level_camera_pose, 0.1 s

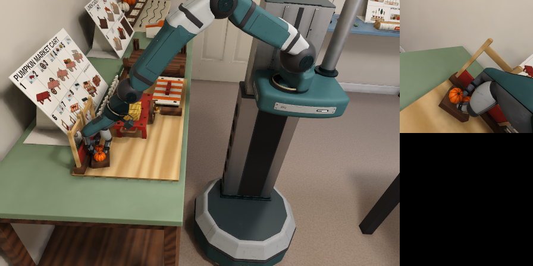R -280 649 670, 0 100 -6, -98 -1 -20, 6, tips 15 30 124, 16 59 125, 6 44 71. Base. Camera 1501, 5 63 77, 100 -8 0
R430662417500600494402499480006t500500500i500500500m500500500 B500500500

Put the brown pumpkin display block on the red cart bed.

R430656418500600493402499480000t500505499i500497499m500500498
